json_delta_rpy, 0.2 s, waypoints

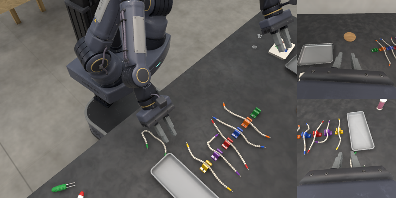R 467 -275 64, 66 -11 -74, -17 -98 0, 26. L 617 242 147, 72 -27 -64, -35 -94 0, 27. Camera 640 -595 793, -35 44 -82, 79 61 -1

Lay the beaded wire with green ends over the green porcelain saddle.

{"right": {"position": {"x": -23.6, "y": -8.5, "z": -7.5}, "rotation": {"roll": 0.1, "pitch": 0.6, "yaw": -0.4}, "grip": 0.24}, "left": {"position": {"x": 0.2, "y": -0.3, "z": 0.3}, "rotation": {"roll": 0.1, "pitch": 0.0, "yaw": 0.1}}}
